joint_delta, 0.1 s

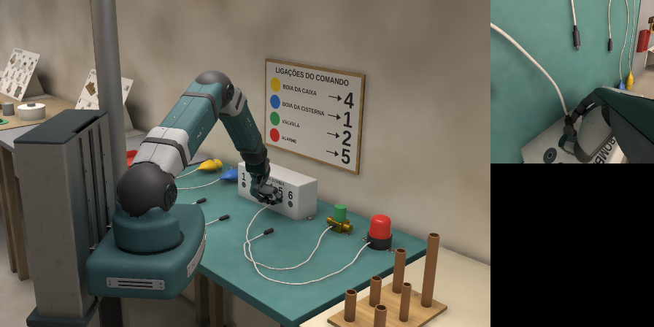R joints -74 59 78 8 -86, 288 661 44, 70 24 -67, -66 60 -46, 3, tips 20 32 108, 19 55 109, 6 45 63. Torso joints 653. Base. Camera 362 -1034 757, -10 94 -32, 99 10 0

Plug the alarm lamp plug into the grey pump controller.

R503511476511495497t498518488i505479484m500500500 B500500500
